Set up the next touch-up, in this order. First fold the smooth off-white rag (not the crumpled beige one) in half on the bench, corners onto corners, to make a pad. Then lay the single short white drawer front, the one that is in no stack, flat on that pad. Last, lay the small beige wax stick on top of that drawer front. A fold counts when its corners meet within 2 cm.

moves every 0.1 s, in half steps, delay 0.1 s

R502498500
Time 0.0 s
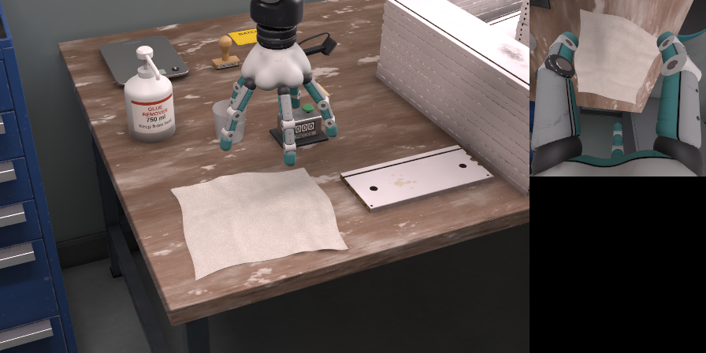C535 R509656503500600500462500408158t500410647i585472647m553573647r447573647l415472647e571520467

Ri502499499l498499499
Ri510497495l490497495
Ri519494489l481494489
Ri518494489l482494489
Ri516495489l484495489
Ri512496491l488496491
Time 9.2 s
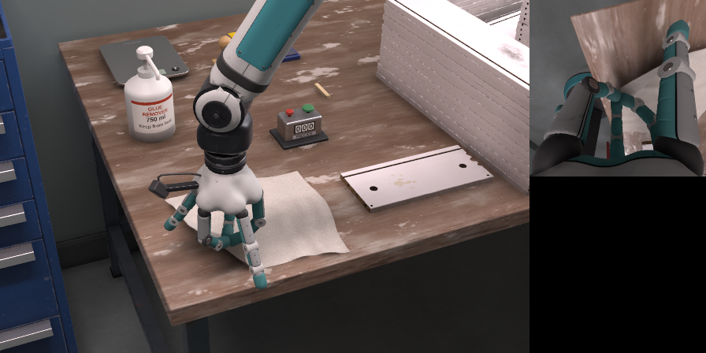C535 R493685468499600500573500568000t500495634i593470644m506505634r495504635l407470644e551537455

R553474514500556500500
R553478514498556500500
R555484514498554498500
R557490512500552498500
R557494510500550500500
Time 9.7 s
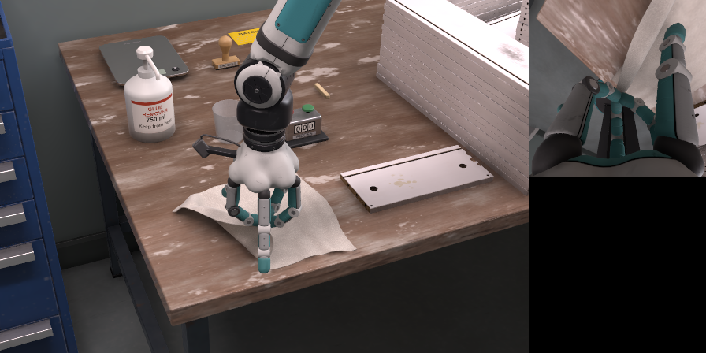C535 R505679471500600500596500527000t500495634i595469643m507505634r495505635l405469643e557530457

R559498511500546500500
R557504510500538500500
R547504507500528500500
R534504506500518498500
R518502504
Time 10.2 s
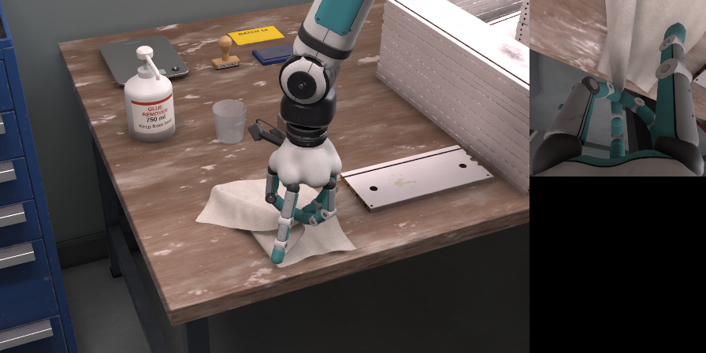C535 R521680474500600500599500486000t500495634i595469643m507505634r495505635l405469643e562525460

R506500501
hold
hold
hold
hold
hold
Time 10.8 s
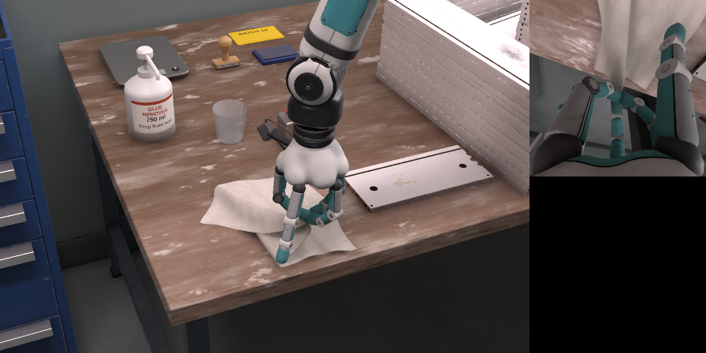C535 R522680474500600500599500484000t500495634i595469643m507505634r495505635l405469643e562525460

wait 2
R504498502
R513506506
R523514509
R533520510
R539526512
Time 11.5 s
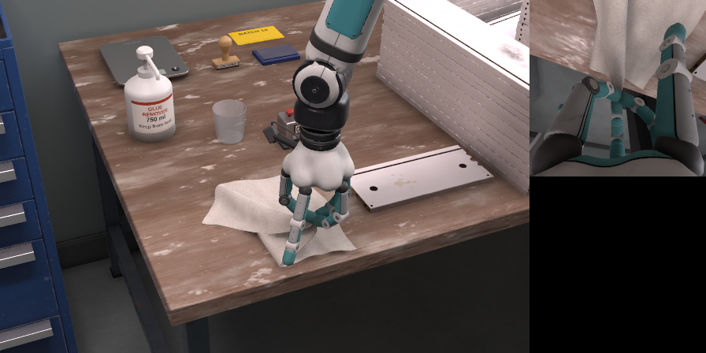C535 R526683476500600500599500484000t500495634i595469643m507505634r495505635l405469643e562526462

R539532512
R537534514
R533536512
R529536509
R523532507
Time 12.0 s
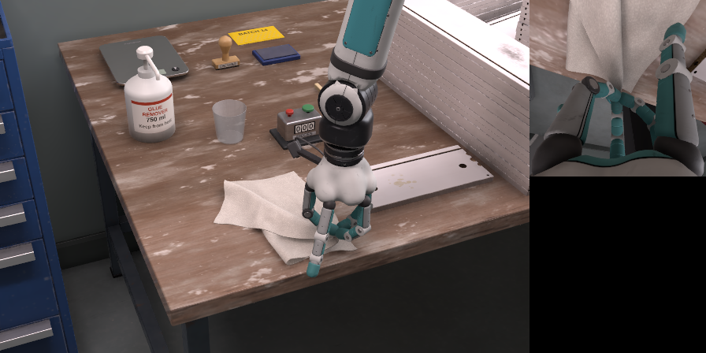C535 R534692478500600500599500484000t500495634i595469643m507505634r495505635l405469643e560530467

R515524506
R510512503
hold
R502500500
hold
Rt500507494
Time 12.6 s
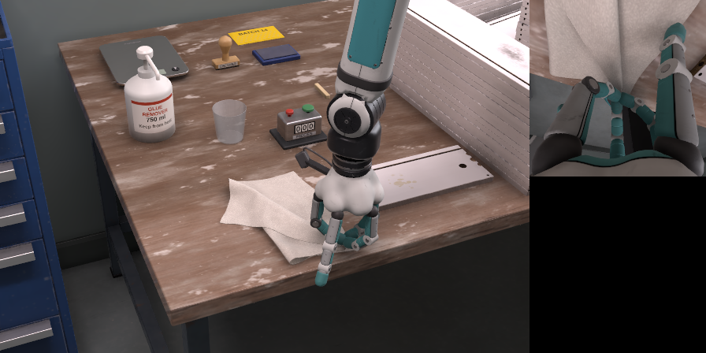C535 R537696479500600500599500484000t500495634i595469643m507505634r495505635l405469643e558535470

Rt500501496m497500497r502499497
Rt500492498i510497493m502507499r497507498l490497493
Rt500485499i515495489m505512500r492513501l485495489
Rt500486500i514495489m505511500r493512500l486495489
R502498500r496507499
Ri504499497l496499497
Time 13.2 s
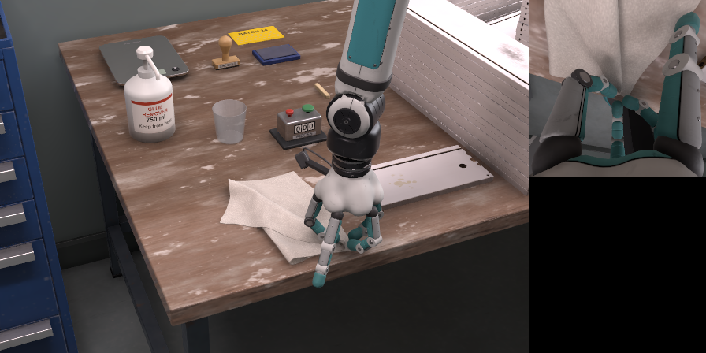C535 R537696479500600500599500484019t500482633i605466636m510514633r489514634l395466636e558534470

Ri504499497l496499497
hold
Ri504499496l496499496
hold
Rl496499496
Ri502499498l498499498
R502494500
R502474500500496502500
R500452502500490502500i504499496l496499496
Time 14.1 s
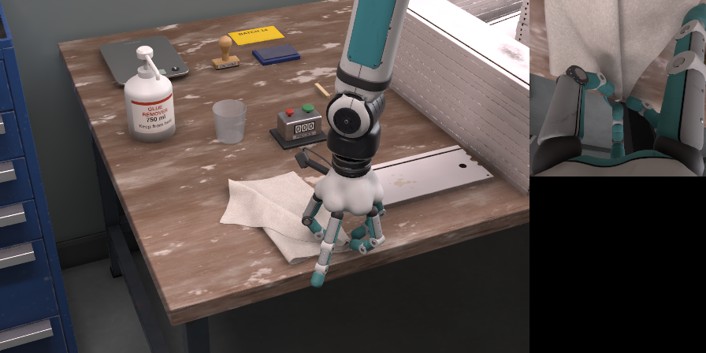C535 R537695479500600500599500485025t500479633i609465633m512517633r488517633l391465633e559532469

R483430508500480500500
R462424516500470498500
R426450528500462500500
R399484537500456500500
R387498542500454500500
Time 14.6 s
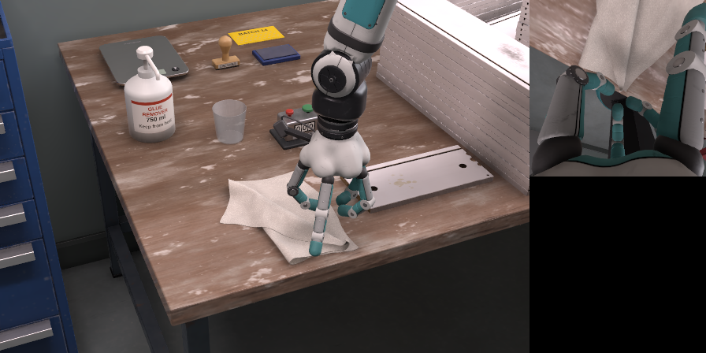C535 R528681483500600500600500507025t500479633i609465633m512517633r488517633l391465632e565525466

R387500542500454500500
R389504542500456500500
R395514540500460502500
R420542531500470502500
R447570522500480502500
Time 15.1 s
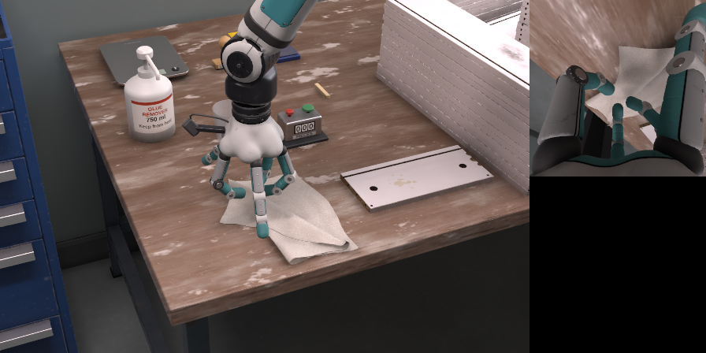C535 R494683495500600500587500550025t500479633i609465633m512517633r488517633l391465632e552544470

R468568513500490502500
R483548508
R494524503502500502500
hold
hold
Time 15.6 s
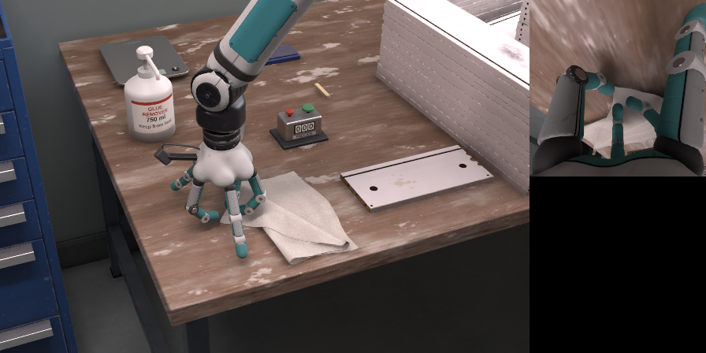C535 R487697498500600500583500556025t500479633i609465633m512517633r488517633l391465632e547555472

hold
hold
R502504502
R504508502
R504508500
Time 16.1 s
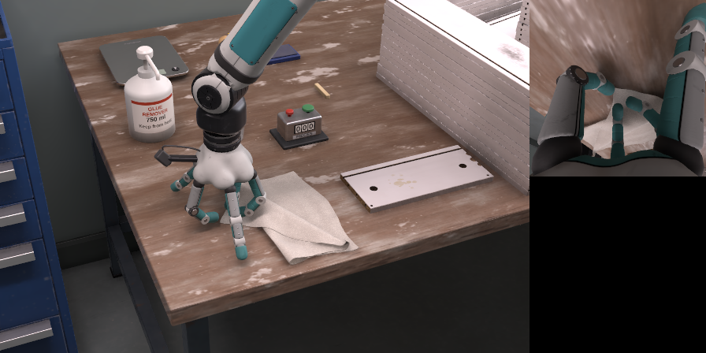C535 R487698498500600500583500556025t500479633i609465633m512517633r488517633l391465632e547555472

R502508500
R502508500
R502508500
R502508500
R502506500
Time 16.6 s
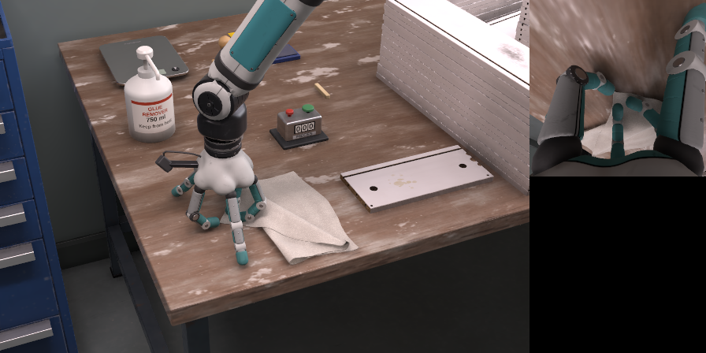C535 R488700498500600500583500556025t500479633i609465633m512517632r488517632l391465632e546557472

R502498500
Rr499501501
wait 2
Rr499501501
hold
Rt500501500
Rt500504500m498497501r502497501
Rt500505500
Rt500505500m497496500r503496500
Rt500505500m497496500r503496500
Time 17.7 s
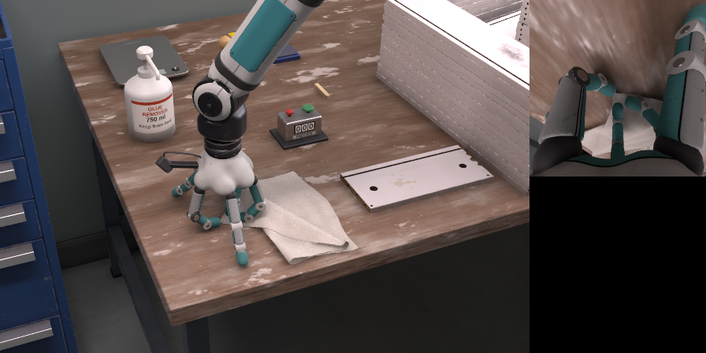C535 R488700498500600500583500556020t500482633i609465633m511515633r489515633l391465632e546558472

Rt500505500m497496500r503496500
Rt500505500m497496500r503496500
Rt500505500m497496500r503496500
R502500500t500505500m497496500r503496500
Rt500505500m497496500r503496500
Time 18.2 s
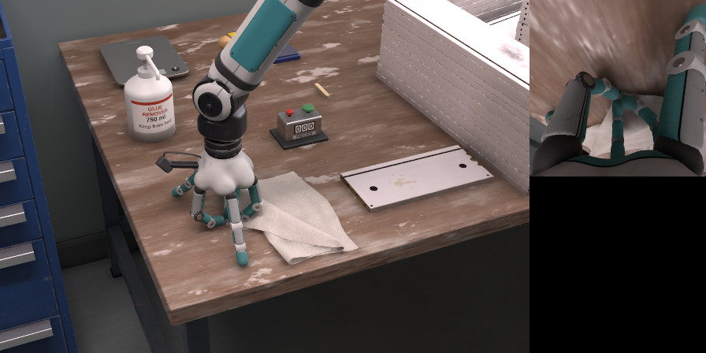C535 R488700498500600500583500556006t500489633i609465633m507510633r493509633l391465632e546558472

Rt500506499m496496500r504496501
Rt500506499m496495501r505495502
Rt500501498m499499499r504497500
R502502500t500505496i503499497m497496497r503498497l497499497
R502502500t500508493i500499499m495495494r505496495l500499500
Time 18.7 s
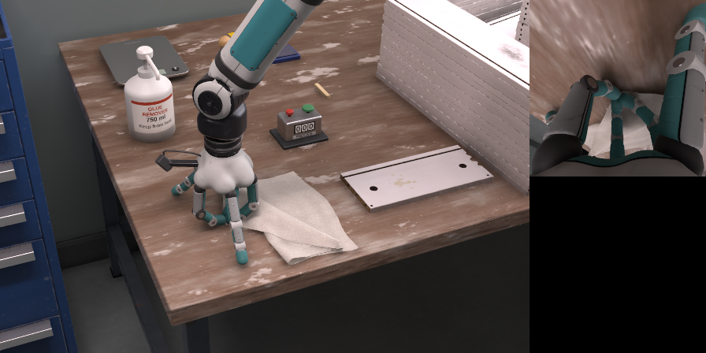C535 R488700498500600500583500556000t500492636i609465633m506507635r495505635l391465632e546557472

Rt500509494i497501503m495494495r505496495l504501503
Ri495501504l506502505
Ri495502504l506502505
Ri495502504l506502505
hold
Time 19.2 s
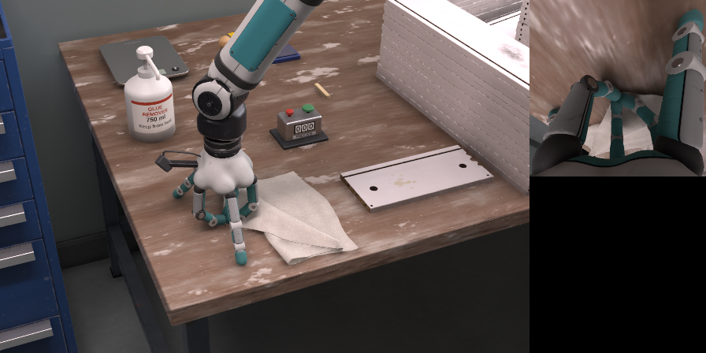C535 R487700498500600500583500556000t500493634i605466636m506507634r495504634l395466636e546557472

Ri496501503
hold
R502498500
R506490505
R511478511i497501502
R518466518500498500500
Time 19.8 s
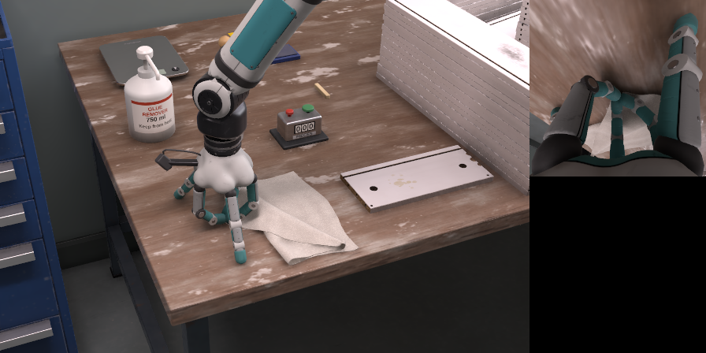C535 R488698498500600500583500556000t500493635i601467639m506507634r495504634l399467639e547555473

R521458525500494500500
R525456529500488500500i498501501
R527458531500482500500
R528462533500476500500i497501502
R530466538500472498500i496501502
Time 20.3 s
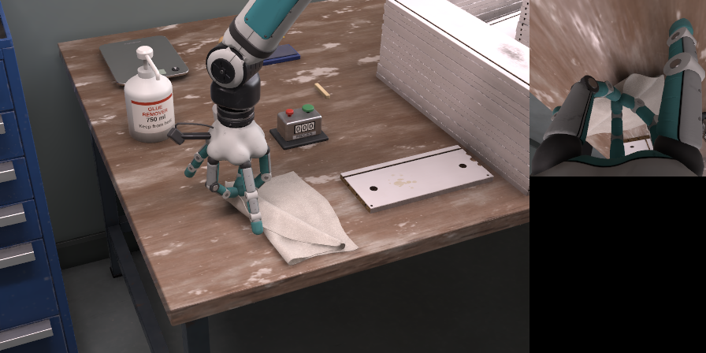C535 R494688506499600500576500565000t500493635i598468641m506507634r495504634l400467640e553546476

R532472540500472498500
R532474540500470500500
R536480540500470500500i497501501
R537484542500472500500i497501501
R537490544500474500500i497501501
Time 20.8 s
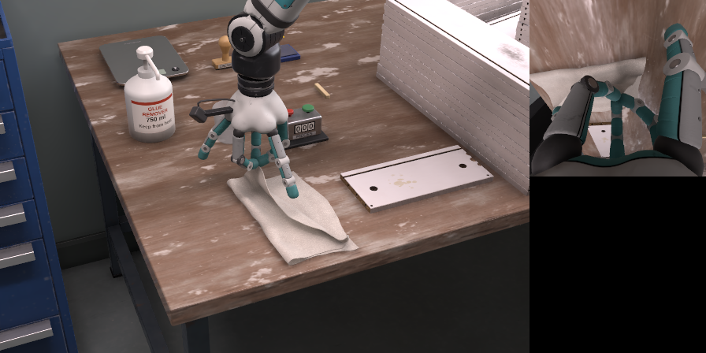C535 R503681517500600500555500583000t500493634i592470644m506507634r495504634l400467640e559541481

R537494542500476500500i497501501
R534496538500480500500
R529498531500486500500
R518498518
R507498507502498498500
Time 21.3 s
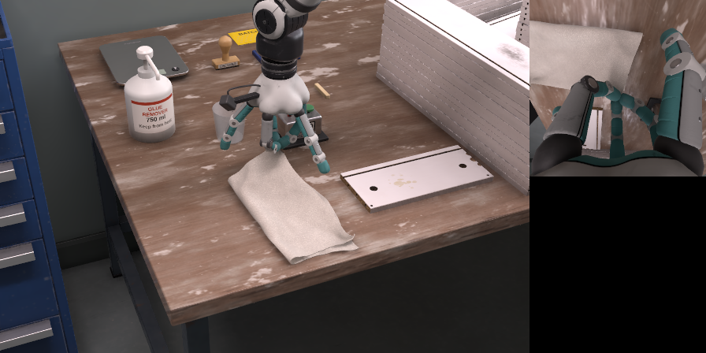C535 R511680527500600500539501592000t500493634i589471645m506507634r495504634l400467640e564540486

hold
R500500498500500500500
hold
R502498500
R502498500
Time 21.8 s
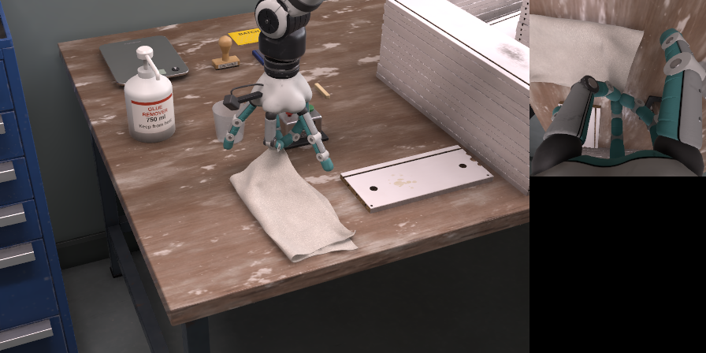C535 R511680527500600500538500592000t500493634i589471645m506507634r495504634l400467640e563540486

R508506505
R513518510
R519530514
R522538517
R523542515
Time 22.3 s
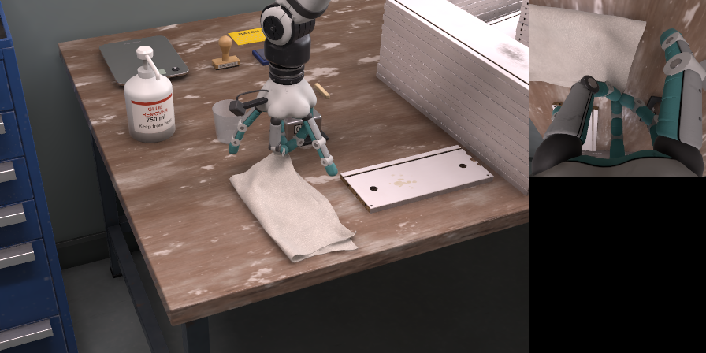C535 R515687530500600500538500592000t500493634i589471645m506507634r495504634l400467640e563544489

R519544512
R513538510
R509530507
R506516503
R504504500
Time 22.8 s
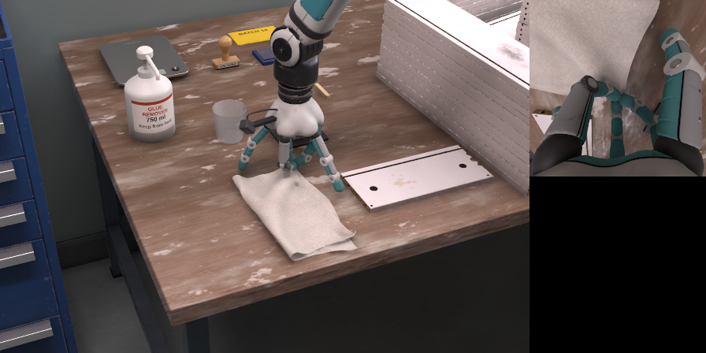C535 R518696532500600500538500592000t500493634i589471645m506507634r495504634l400467640e562550492

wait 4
R500498498
hold
hold
hold
Rt500506494i501500500m496495495r504497496
Rt500499496i509497496m499500496r501502497l496499497
Rt500490498i515495492m504507498r495510499l494498496
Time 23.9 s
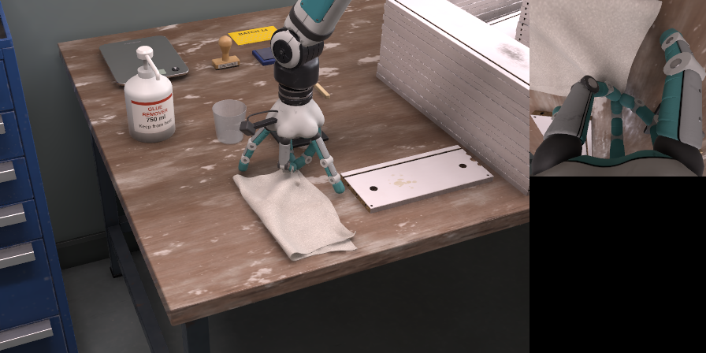C535 R518696532500600500538500592000t500493634i590471645m506507634r495504634l400467640e562551493

Rt500486499i520494486m507510499r493513499l489496491
Ri515495488
Rl493498494
Ri505498496m501502500l496499496
hold
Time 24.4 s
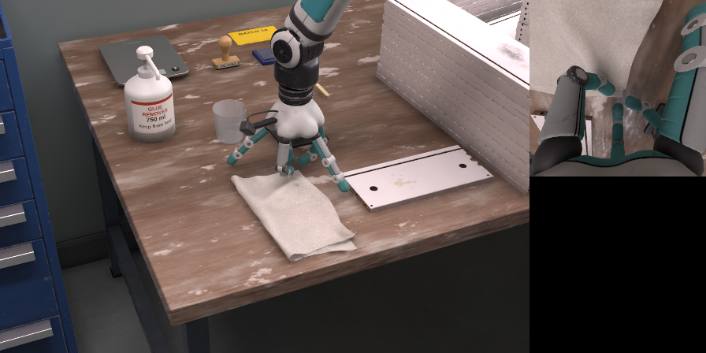C535 R518696532500600500538500592025t500479633i611464630m512516633r488517632l389464631e562551493

hold
Rl497499497
hold
hold
R502474498
R503446494500502500500
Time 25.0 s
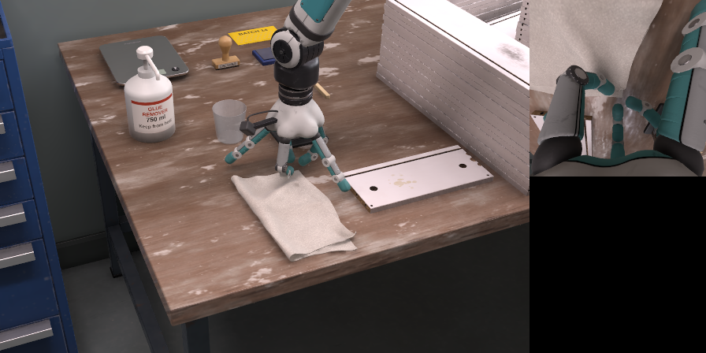C535 R518694532500600500538500592026t500479633i613463629m512517632r488517632l389464631e563549492

R513428475500510500500
R523430452500524500500
R532456431500550500500
R537486420500576500500
R539498424500588500500
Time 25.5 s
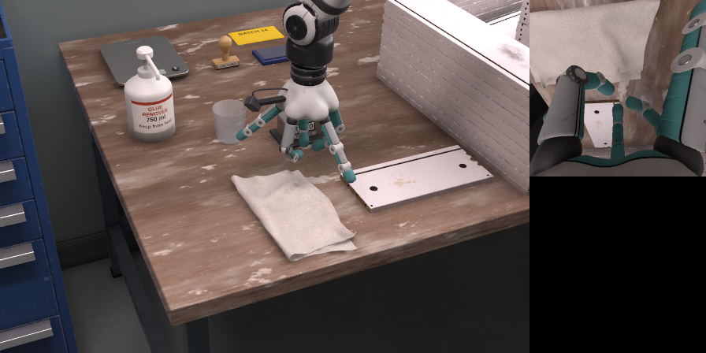C535 R524681518500600501570500572026t500479633i613463629m512517632r488517632l388464630e568533483

R536498430498588500500
R536498430498588500500
R537502426500588500500
R539512418500580500500
R542528412498566500500
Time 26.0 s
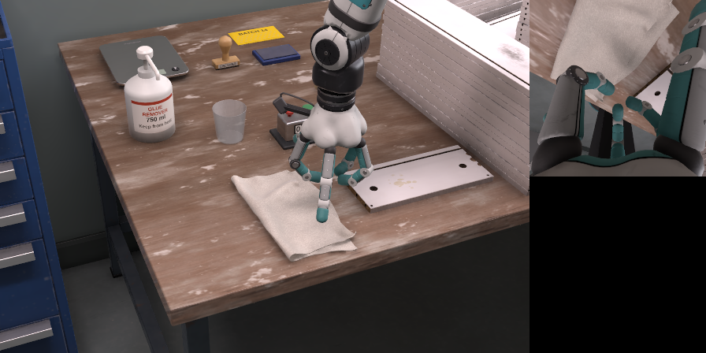C535 R534682497500600500600500498026t500479633i613463629m512517632r488517632l388464630e568526475

R534556431500540500500
R523578454500514500500
R513570475
R507546491
R504522498
